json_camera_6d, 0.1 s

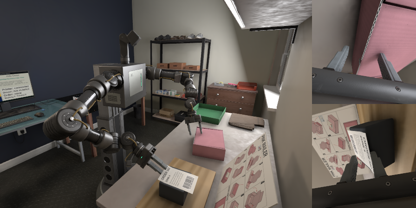R 30 295 710, 80 56 -23, -41 78 48, 30. L 281 203 1107, 18 98 -13, 90 -21 -38, 65. Base. Camera 1374, 0 -95 -31
{"right": {"position": [0.030, 0.295, 0.710], "rotation": [-0.446, 0.287, -0.848, -0.405, 0.780, 0.477], "gripper": 0.030}, "left": {"position": [0.281, 0.203, 1.107], "rotation": [0.401, 0.047, 0.915, 0.899, -0.213, -0.383], "gripper": 0.065}, "base": [0.000, 0.000, 0.000]}

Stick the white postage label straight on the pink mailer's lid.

{"right": {"position": [0.031, 0.295, 0.710], "rotation": [-0.445, 0.290, -0.847, -0.404, 0.779, 0.479], "gripper": 0.030}, "left": {"position": [0.281, 0.206, 1.108], "rotation": [0.399, 0.046, 0.916, 0.901, -0.203, -0.382], "gripper": 0.065}, "base": [0.000, 0.000, 0.000]}
